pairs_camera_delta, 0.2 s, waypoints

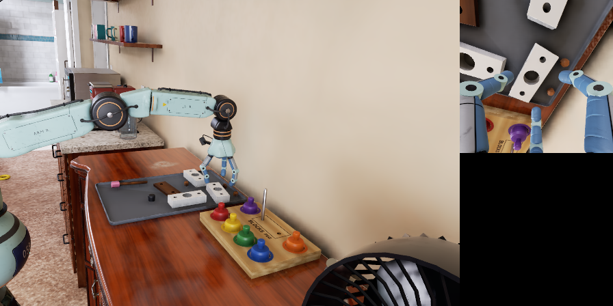R -32 87 1213, -4 93 36, 94 -9 33, 79, tips 0 -48 146, 41 24 146, -41 24 146. Base. Camera 1480, 6 -95 -30

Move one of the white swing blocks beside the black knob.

position x=+0 y=+11 z=+4 grip=+1 thumb thumb_x=+0 thumb_y=+0 thumb_z=+0 index index_x=+0 index_y=+1 index_z=+0 middle middle_x=+0 middle_y=+0 middle_z=+0 | base forward=+0 left=+0 turn_left=+0.0
